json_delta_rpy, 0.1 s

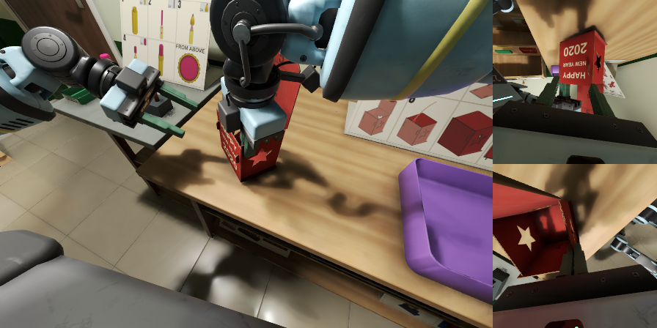R 471 75 896, 10 5 -99, -75 -65 -11, 2. L 494 210 924, 8 -88 -46, 96 -5 26, 56. Base. Head 14 51. Camera 234 19 1146, 61 16 -77, 25 -97 0

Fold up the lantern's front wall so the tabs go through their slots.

{"right": {"position": {"x": 11.3, "y": -4.3, "z": -1.8}, "rotation": {"roll": -1.0, "pitch": 1.7, "yaw": 0.0}, "grip": 0.00}, "left": {"position": {"x": 10.4, "y": 16.3, "z": 4.5}}}
